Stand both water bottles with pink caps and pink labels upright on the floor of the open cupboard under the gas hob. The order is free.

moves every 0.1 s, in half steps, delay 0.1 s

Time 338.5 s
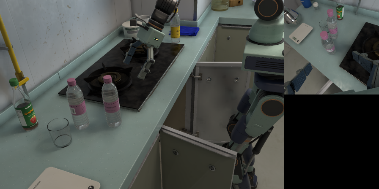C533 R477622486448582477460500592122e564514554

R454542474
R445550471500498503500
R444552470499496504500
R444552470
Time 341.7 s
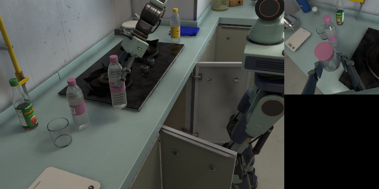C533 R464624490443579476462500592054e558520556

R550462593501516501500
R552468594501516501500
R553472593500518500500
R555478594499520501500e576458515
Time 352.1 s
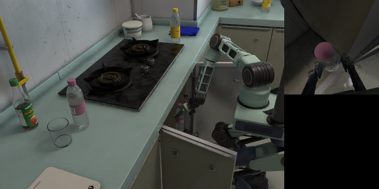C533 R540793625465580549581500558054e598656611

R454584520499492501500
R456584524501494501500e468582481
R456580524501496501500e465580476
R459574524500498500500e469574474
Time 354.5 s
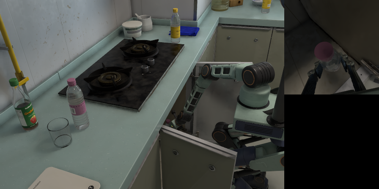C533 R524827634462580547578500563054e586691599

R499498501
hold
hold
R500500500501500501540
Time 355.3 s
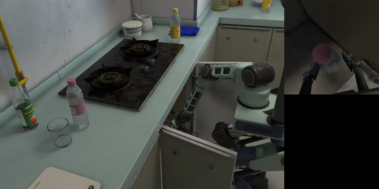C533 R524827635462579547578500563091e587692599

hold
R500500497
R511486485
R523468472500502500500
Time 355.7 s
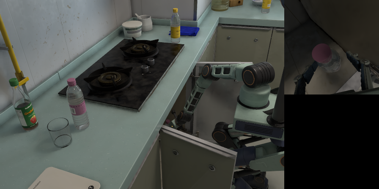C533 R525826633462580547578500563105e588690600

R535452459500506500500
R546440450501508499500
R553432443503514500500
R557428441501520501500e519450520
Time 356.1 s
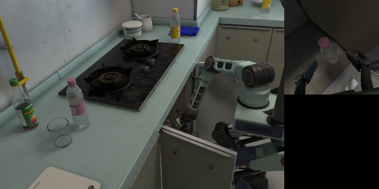C533 R534813623465579550582500558105e593679606

R559426445501524501500e515452516
R560424452503528500500
R562422457503534500500
R559424465503536500500
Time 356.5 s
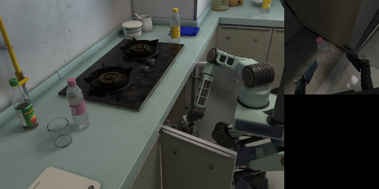C533 R547796611475578557592501539105e597670609

R561422472501538499500
R559420481501538499500
R558416488499538499500
R558414493497538497500
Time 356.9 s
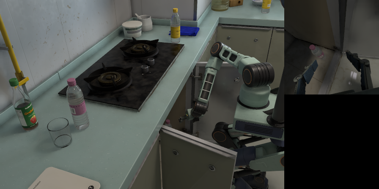C533 R560778606492578562599501512105e603661612

R558412502497536497500
R557410509496534499500
R554406512494532500500
R553406513493530499500
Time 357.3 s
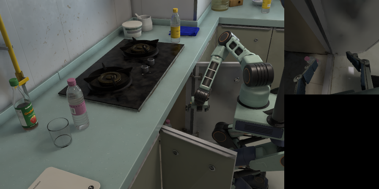C533 R572758607507581559599501486105e615645613

R550404516492528500500e576408483
R547404517492526500500e578408474
R543402515493522502500e576408464
R542398517493520502500e577406452
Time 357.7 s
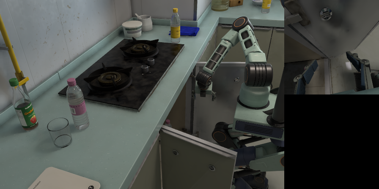C533 R583737611517584551595500468105e632624607

R536400514494518500500e570408445
R533396511496514502500e567412434
R527396506496510502500e562420430
R521396501e554430427
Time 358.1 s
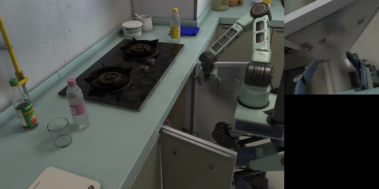C533 R590714613521586546591500458105e648605593

R513392495500500500500e547438426
R505392488501494499500e542448428
R492396479503488497500e533460438
R480400471504482498500e525472449
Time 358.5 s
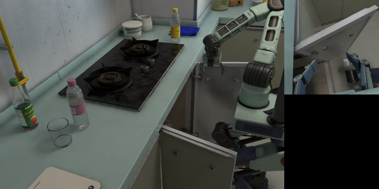C533 R591690609519586547593500462105e658594578

R466406466506476497500e516482465
R455414461506472497500e504488481
R440424453504468498500e491490495
R430434449506464500500e478490504
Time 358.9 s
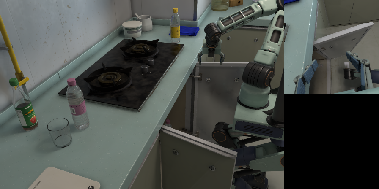C533 R582671600510584554598500482105e659591572

R420446451506464500500
R417456451503464500500
R416466450500462500500
R412470448500462500500
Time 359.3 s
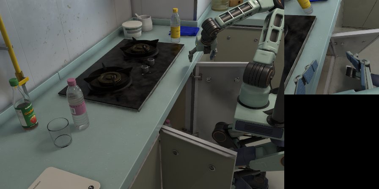C533 R562660588493582556599499514105e651588574

R409474448501462501500
R409476446500462503500
R409478446499462501500
R407482444499462501500
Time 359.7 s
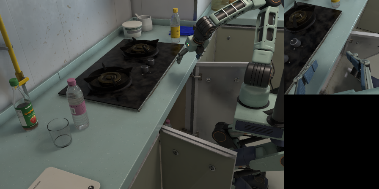C533 R544656577479582553593499538105e638584575

R409482443499462501500
R411480443499464501500
R411478440499464501500
R413478436497464500500
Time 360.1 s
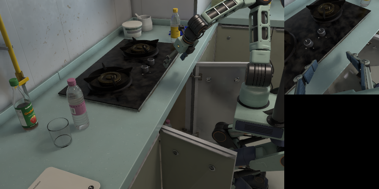C533 R522651563464582544576499565105e625581574

R417476434497464500500
R419472431497466500500
R421468430497466500500
R425468428499468501500
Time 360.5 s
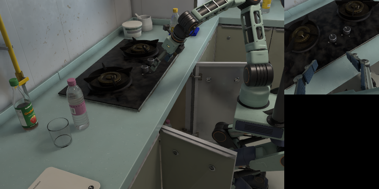C533 R506645549456583534560499580105e611580571

R428464425499468501500
R429462424499468501500
R432462423499470501500
R436460422500470503500
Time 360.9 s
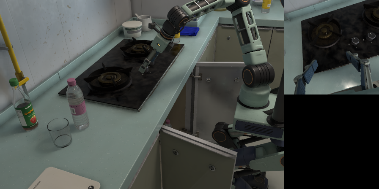C533 R488636530449584521537500593105e598581566

R436458419502470504500
R439458422500472506500
R439456419499472507500e438518478
R439456422499472507500
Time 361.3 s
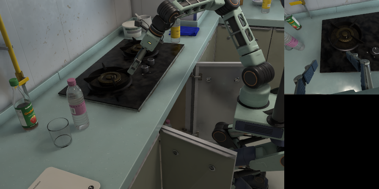C533 R476627515444582511519500598105e584583561

R437458420500472506500
R437458418500472508500
R437462418499472510500
R434466418498472509500
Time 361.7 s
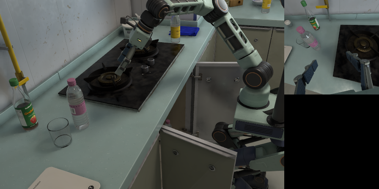C533 R462618497440580498497500600105e569588551

R435474420498476509500
R432482423499478510500
R437496439499482510500
R441512451499486507500
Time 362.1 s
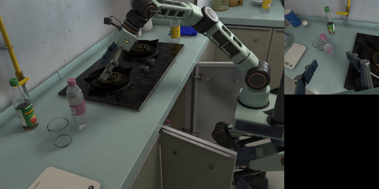C533 R448615481437577487480500598105e557595538

R456518473499492504500
R471520484
R483512495
hold
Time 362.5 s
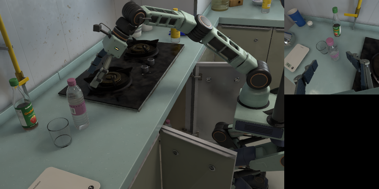C533 R441619477436576485477500597105e552600533

hold
hold
R487516496
R472534495
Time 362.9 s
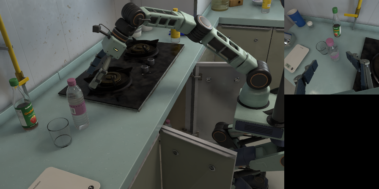C533 R440619476436575485477500597105e551601533

R459552492
R453556492
R449560491
R450558492
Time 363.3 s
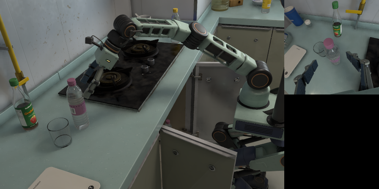C533 R430632475437576485477500597105e545608527

R457550493
R463542493
R473530494
R481522496
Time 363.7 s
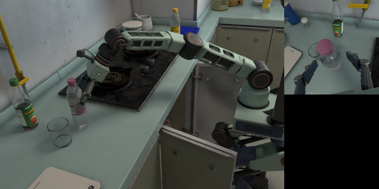C533 R422641473437576485477500597105e541616521

R490512499500502500500
hold
hold
hold
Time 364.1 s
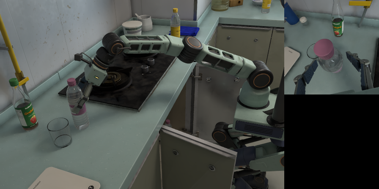C533 R420643473437576485477500597105e540617519

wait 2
R500500500500500500460
R500500500500500500460
R500500500500500500460
R500500500500500500460
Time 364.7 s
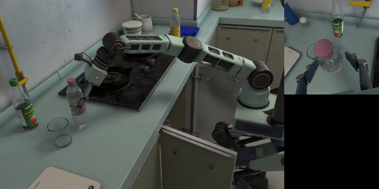C533 R420643473436576485478500597079e540617519

R500500500500500500470
hold
R500500500
hold
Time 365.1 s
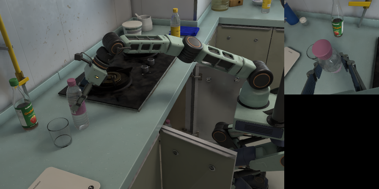C533 R420643473436576485478500597056e540617519

R503488503
R509468505
R523446513499502501493
R545436522499504501504
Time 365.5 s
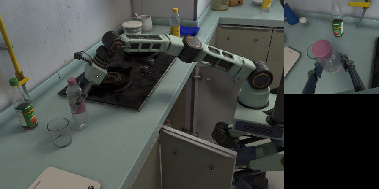C533 R423637474436576486478500598055e542614520

R561442534500506500500
R574454538500506500500
R575464542500508500500e547450584
R571474538500506497500e545460566
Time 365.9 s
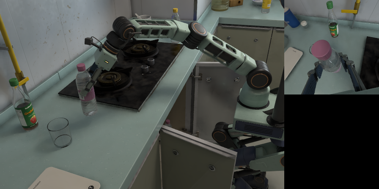C533 R435628481435575489483500598055e551602538

R559482530500506497500e540466548
R546486524
R529490516501502499500
R512494508
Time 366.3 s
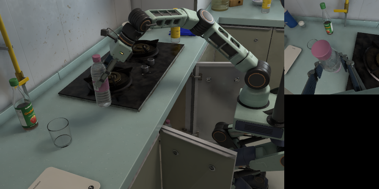C533 R447625487435576491486500599055e558596547

R503498500
hold
hold
R515486519499506501500
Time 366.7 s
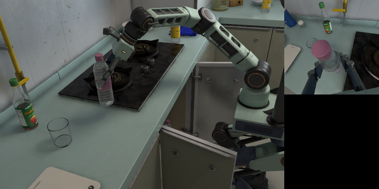C533 R447625488436576491486500599055e558596547

R531474540499512501500
R549464562500518500500
R555466573501522499500
R560468583501526499500
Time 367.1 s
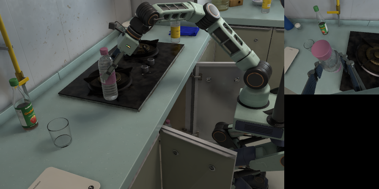C533 R455620498435576498497500600055e569589553

R561472587500530500500
R562478590500532500500
R560484591501530499500e566474520
R562488592501532499500e564478519
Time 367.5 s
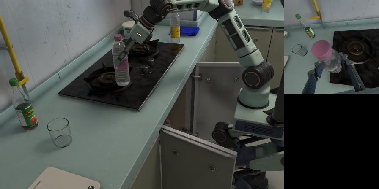C533 R470615519436576514521500598055e585581558

R563490594501534499500
R565494592500534497500
R566498591500534497500
R567500589500534500500
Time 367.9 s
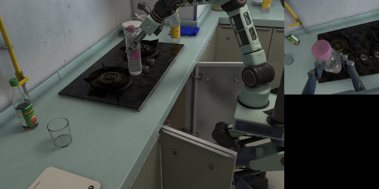C533 R482614536441576527542500591055e600577561

R568502585500532500500
R571506585501534499500
R575506581501534499500
R578506575501530499500
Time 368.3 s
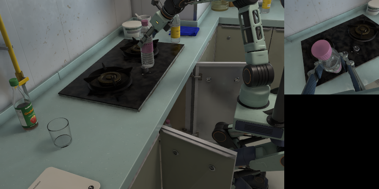C533 R498616555449576541563500578055e613576564

R582506576500530500500
R585508573499530499500
R586510566500530497500
R589512563501530499500
